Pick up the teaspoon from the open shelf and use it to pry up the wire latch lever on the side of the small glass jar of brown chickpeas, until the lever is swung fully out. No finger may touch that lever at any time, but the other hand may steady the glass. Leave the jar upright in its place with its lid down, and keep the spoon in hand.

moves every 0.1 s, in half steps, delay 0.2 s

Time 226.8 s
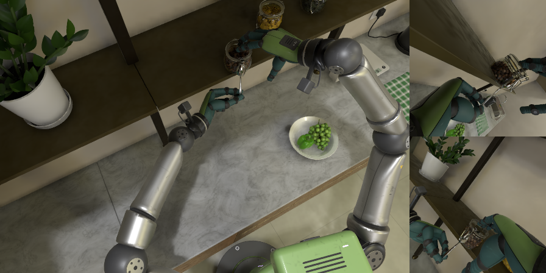C565 R527649374460588526429453553096t515488623i521602625m504606625r488607622l473602603e620679332 L517677368597501523523479405000t515461624i523447626m506448623r490457556l478458551e449671253

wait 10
Rm499499501
hold
hold
Rm500499500
hold
Ri500489503
hold
Ri500490502
hold
Rm501499500
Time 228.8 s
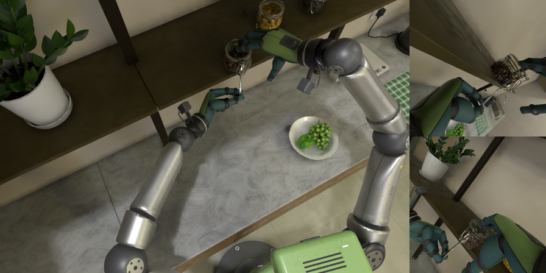C565 R527649374460588526429452552096t515488623i521602625m504606625r488607622l473602603e620679332 L517677368597501523523479405000t515461624i523447626m506448623r490457556l478458551e449671253

hold
hold
Rm500499500
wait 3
R498504501 Lt500483493i498509497m500506497
R498500501
Ri500490502
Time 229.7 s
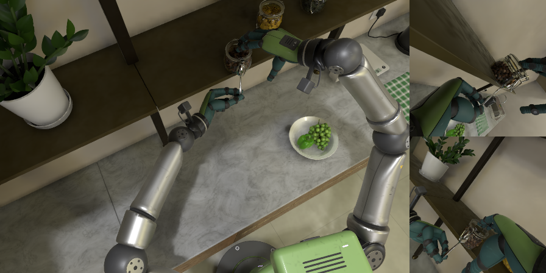C565 R527649374460588526429453553096t515488623i521602625m504606625r488607622l473602603e620679332 L517677368597501523523479405000t515461624i523447626m506448623r490457556l478458551e449671253

Ri500490502m500501500
hold
R500504502
hold
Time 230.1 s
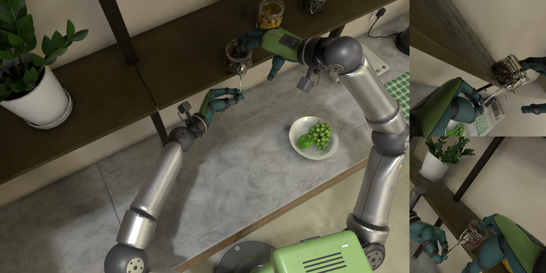C565 R527648374461588526429453553096t515488623i521599626m504606625r488607622l472603603e619678332 L517677368597501523523479405000t515461624i523448626m507448623r490457556l478458551e449671253

hold
hold
hold
R500504502
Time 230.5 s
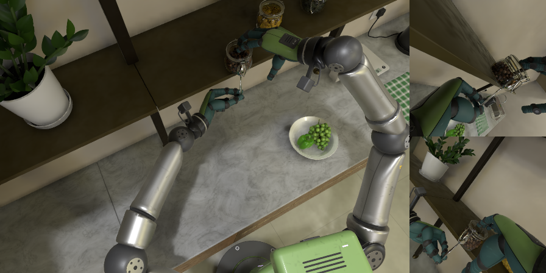C565 R527648375461588526429453553096t515488623i521598626m504606625r488607622l472603603e619678332 L517677368597501523523479405000t515461624i523448626m507448623r490457556l478458551e448671253

R500502502
hold
hold
Ri499493501
hold
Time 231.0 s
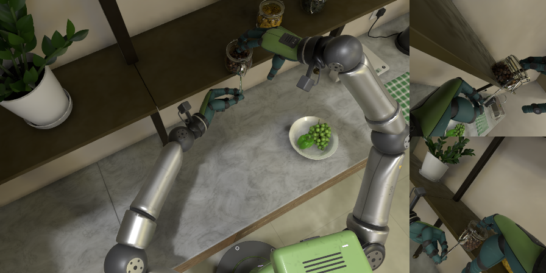C565 R527647375461589526429454553096t515488623i521597626m504606625r488607622l472603603e619678332 L517677368597501523523479405000t515461624i523448626m507448623r490457556l478458551e448671253

hold
hold
hold
hold
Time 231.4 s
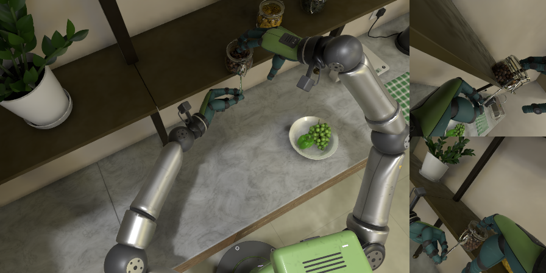C565 R527647375461589526429454553096t515488623i521596626m504606625r488607622l472603603e619678332 L517677368597501523523479405000t515461624i523448626m507448623r490457556l478458551e448671253

hold
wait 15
R500500502
R500498500
R500498500
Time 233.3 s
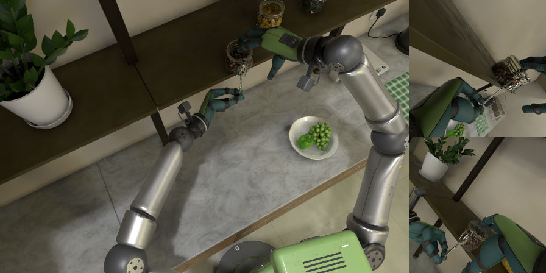C565 R527647375461589526429454553096t515488623i520595626m504606625r488607622l472603603e618677332 L517677368597501523523479405000t515461624i523448626m507448623r490457556l478458551e449671253

Ri500496501
hold
Ri501498501
Ri501500500 Lt501483494
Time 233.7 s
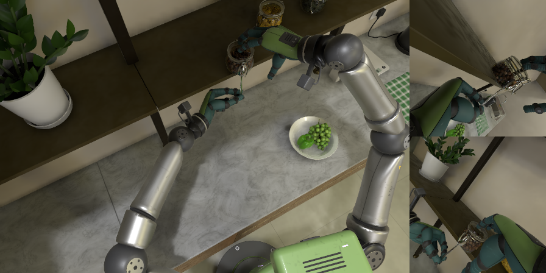C565 R527647375462589525429454553096t515488623i520593627m504606625r488607622l472603603e618677331 L517677368597501523523479405000t515461624i523448626m507448623r490457556l478458551e448671253

Ri500501500
Ri500502499
R500500500i500502499
R500498500i500502499
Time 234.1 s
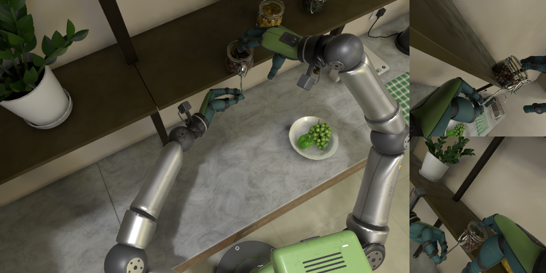C565 R527647375462589525429454553096t515488623i521595627m504606625r488607622l472603603e618677331 L517677368597501523523479405000t515461624i523448626m507448623r490457556l478458551e448671253

R500496500i500502500
Ri500507499
Ri500508498
hold
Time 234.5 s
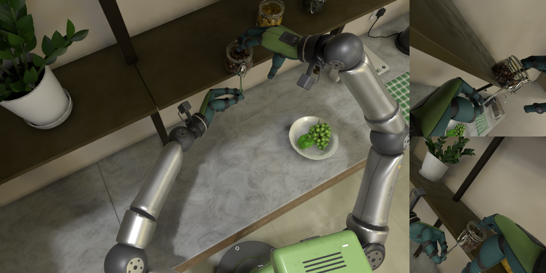C565 R527646375462589525429454553096t515488623i521598626m504606625r488607622l472603603e618677331 L517677368597501523523479405000t515461624i523448626m507447623r490457556l478458551e448671253

hold
Ri500503499
hold
hold
